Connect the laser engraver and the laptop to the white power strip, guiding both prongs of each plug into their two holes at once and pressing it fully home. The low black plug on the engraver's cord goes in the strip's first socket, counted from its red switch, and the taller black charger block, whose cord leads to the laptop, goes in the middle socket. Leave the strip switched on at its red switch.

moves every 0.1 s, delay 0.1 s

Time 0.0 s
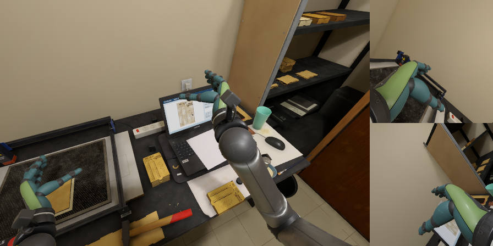C543 R505554351428509569566476571096t515488623i521606624m504606625r487607622l472604602e568626280 L398605314515518597595526481096t515512623i521394624m504394625r487393622l472396602e423629182

hold
Lt507496501i500497499m500499500
Lt537474501i501491496m500491499r500496499
Lt557443487i503475486m500478495r499487495l497496497
Lt549419466i505470479m500462483r497472485l494491493
Lt509414453i504473478m500465479r496470480l490484486
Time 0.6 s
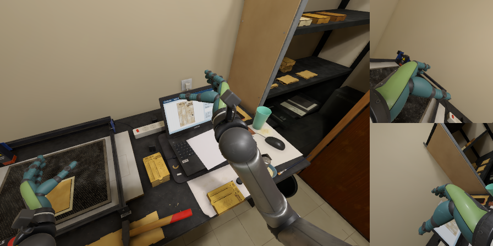C543 R505554351428509569566476571096t515488623i521606624m504606625r487607622l472604602e568626280 L398605314514518597595526481088t553487623i522384620m504383624r487388620l471395602e423629182

Lt485440464l491484485
Lt480469480i501495495r498491492l495493492
Li501498497m501500500l498498497
Lt495503506i502506505m501526518r500512510l499501501
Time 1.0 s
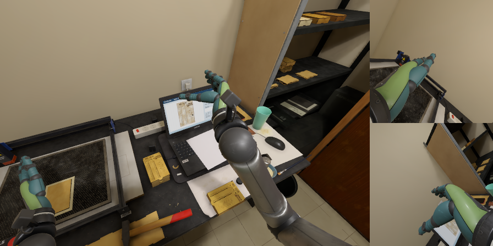C543 R505554351428509569566476571096t515488623i521606624m504606625r487607622l472604602e568626280 L398605314515518597595526481031t563401576i526361602m504348604r483358600l462381590e423629182

Lt492511514i502516512m501583516r503561521l502525513
Lt484518517i503518513m501605475r506598492l511566505
Lt478516512i502519510m501575444r506585449l516577471
Lt482510506i501511504m501528451r503540440l511548450
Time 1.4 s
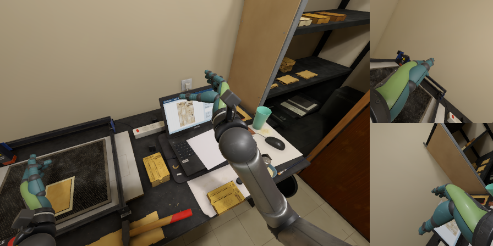C543 R505554351428509569566476571096t515488623i521606624m504606625r487607622l472604602e568626280 L398605314515518597595526481000t550409589i528379617m505433617r487422619l467414606e423629182

Lt491504499i500506501l507514463
Lt498502499i500503500m500500493
Lt500503501i500499499m500499495l501499495
L502501502499501501500t500504502l500498497
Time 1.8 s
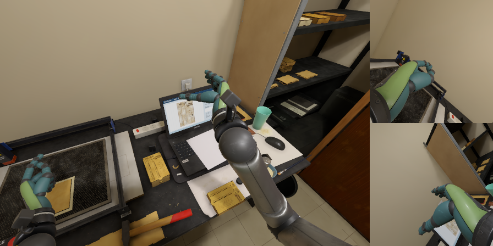C543 R505554351428509569566476571096t515488623i521606624m504606625r487607622l472604602e568626280 L398605314515518597595526481000t533418593i529392622m506461568r490462559l478464558e423629182

L505503505497503503500t500503501
L507504508494505505500l500500499
L510505510492507506500
L513507512491509508500
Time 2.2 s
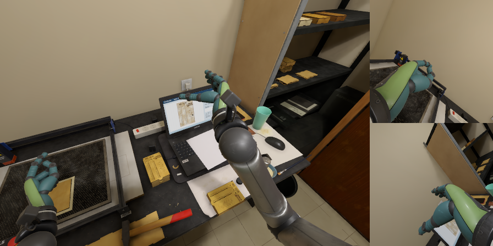C543 R505554351428509569566476571096t515488623i521606624m504606625r487607622l472604602e568626280 L400606315518523596593529476000t533422594i529390621m506460564r490462559l478462555e417627182

L514508514490509509500t499500500
L515508515489510509500
L515509515488510510500
L515509515488510510500e454478526
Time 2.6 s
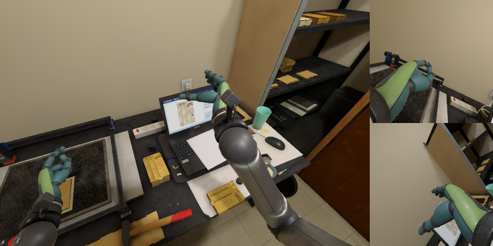C543 R505554351428509569566476571096t515488623i521606624m504606625r487607622l472604602e568626280 L406610321526540588584535459000t533422594i529390621m506460564r490462559l478463554e399621188

L516508515489510509500e457477529
L516508515489510509500e463478532
L515508515488510510500e470480533
L515509516488511510500e475482535
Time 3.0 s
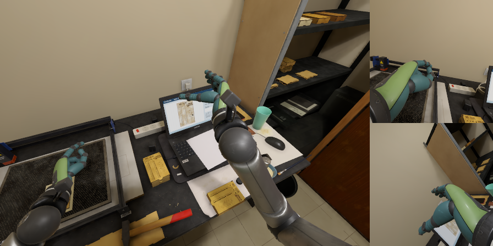C543 R505554351428509569566476571096t515488623i521606624m504606625r487607622l472604602e568626280 L413615327532558575571538441000t532422594i529390621m506460564r490462559l478463554e381613200

L516509516489510509500e480484536
L516508516489510509500e484486537
L516508516489510509500
L516508516489510509500
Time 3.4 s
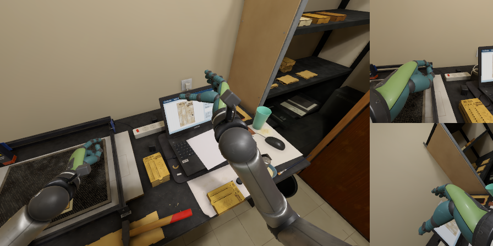C543 R505554351428509569566476571096t515488623i521606624m504606625r487607622l472604602e568626280 L420620334532574558556535425000t532422594i529390621m506460564r490462559l478463554e372606216

L516509516489510510500
L516509516489510510500
L517508516489510509500
L517509517489510509500
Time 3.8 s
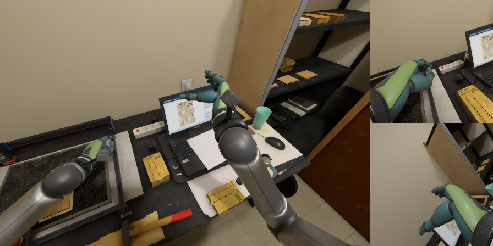C543 R505554351428509569566476571096t515488623i521606624m504606625r487607622l472604602e568626280 L427624340528587540539528412000t532422594i529390621m506460564r490462559l478463554e372604231

L516511519490510508500
L513512522491508507500
L510514524493506506500
L506517527496504504500
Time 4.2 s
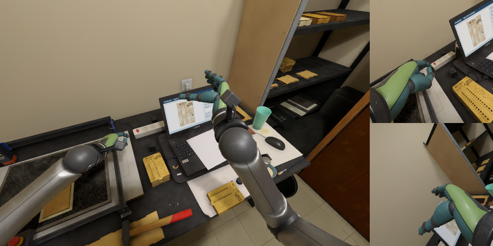C543 R505554351428509569566476571096t515488623i521606624m504606625r487607622l472604602e568626280 L433629348521595522523517404000t532422594i529390621m506460564r490462559l478463554e376604247

L503521533498502502500
L500520532
L499516526e511501515
L499510515
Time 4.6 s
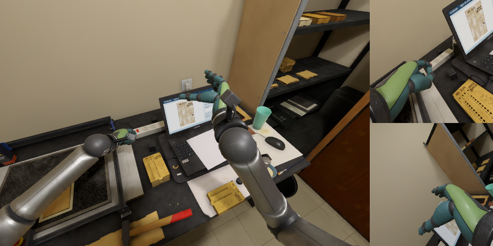C543 R505554351428509569566476571096t515488623i521606624m504606625r487607622l472604602e568626280 L435638361518597517518513403000t532422594i529390621m506460564r490462559l478463554e384606257

L499504506
hold
hold
hold
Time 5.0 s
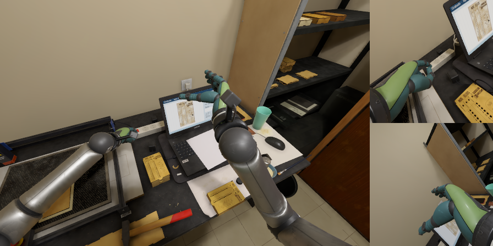C543 R505554351428509569566476571096t515488623i521606624m504606625r487607622l472604602e568626280 L434640365518597517518514403000t532422594i529390621m506460564r490462559l478463554e385606260

hold
L500500500
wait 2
L497506512500501501500
L495512525499501501500
L494515532499501501500
L493516533499502501500
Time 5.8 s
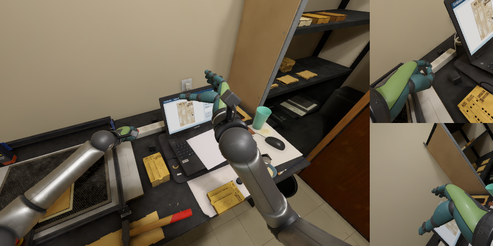C543 R505554351428509569566476571096t515488623i521606624m504606625r487607622l472604602e568626280 L433643370518597517518513402000t532422594i529390621m506460564r490462559l478463554e388606263

L492516534499502501500
L492516535499501501500
L493518533499501501500
L493520531499501501500
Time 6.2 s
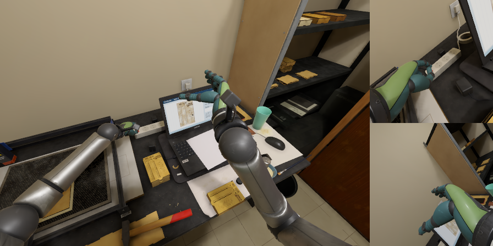C543 R505554351428509569566476571096t515488623i521606624m504606625r487607622l472604602e568626280 L430650385517598514515511402000t532422594i529390621m506460564r490462559l478463554e396604274

L495524521500501501500
L498528511
L499525503
L500518500
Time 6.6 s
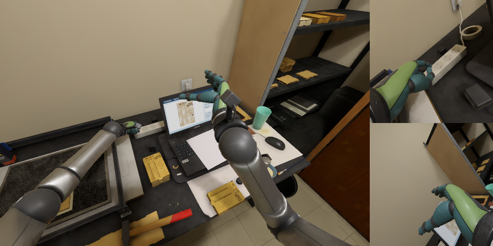C543 R505554351428509569566476571096t515488623i521606624m504606625r487607622l472604602e568626280 L428661394516598512513510401000t532422594i529390621m506460564r490462559l478463554e405602282

L502510494500500499500
L505504488499500497500
L507502485498501496500i500502501
L508501485497501496500
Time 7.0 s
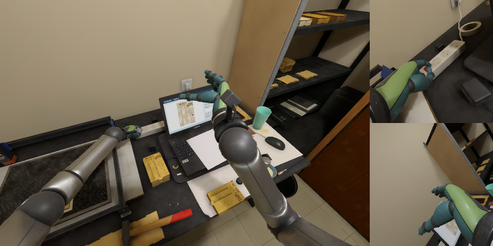C543 R505554351428509569566476571096t515488623i521606624m504606625r487607622l472604602e568626280 L429665392518597513513510401000t532422594i529387620m506460564r490462559l478463554e406605280

L508501486497501496500e491502492
L508502486498500496500i500504502e491502492
L509502486498500496500i500505502e493504491
L510501486497501496500i500506503
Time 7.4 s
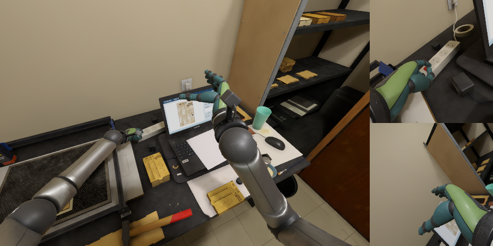C543 R505554351428509569566476571096t515488623i521606624m504606625r487607622l472604602e568626280 L432665386524596511513508401000t532422594i529386620m506460564r490462559l478463554e402606276

L510501487497501496500i499507503
L508499488498501496500i499508503
L505488492i499507503
L502475496i499506502
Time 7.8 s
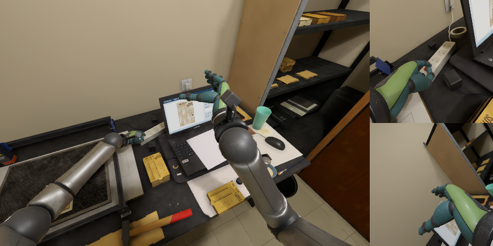C543 R505554351428509569566476571096t515488623i521606624m504606625r487607622l472604602e568626280 L436664381530595509513505401000t532422594i529389621m506460564r490462559l478463554e399608272

L501466497499499500500i500501500
L501466493499498501500i500497499
L503471486501496503500i500496498
L505478480502493504500i500497499
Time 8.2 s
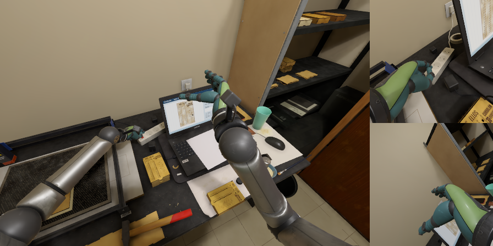C543 R505554351428509569566476571096t515488623i521606624m504606625r487607622l472604602e568626280 L437652379529595508514504401000t532422594i529393623m506460564r490462559l478463554e395606271

L506482474502492505500
L506483473502491505500
L506486476501492504500
L504489482501494504500e496501495
